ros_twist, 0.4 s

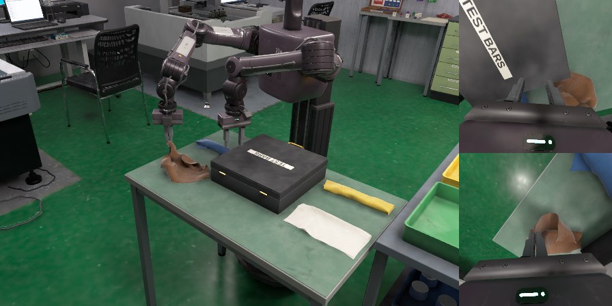R 591 -49 111, 3 1 -100, -89 46 -2, 2. L 419 153 141, 0 0 -100, 99 -14 0, 45. Base. Camera 1103 1218 797, -46 -74 -48, -85 53 1

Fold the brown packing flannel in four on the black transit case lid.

right_twist: {linear: {x: -0.067, y: 0.010, z: 0.133}, angular: {x: 0.04, y: -0.13, z: 0.08}}
right_gripper: {position: 0.000}
left_twist: {linear: {x: 0.000, y: 0.000, z: 0.000}, angular: {x: 0.00, y: 0.00, z: 0.00}}
left_gripper: {position: 0.045}
cmd_vel: {linear: {x: 0.000, y: 0.000}, angular: {z: 0.000}}
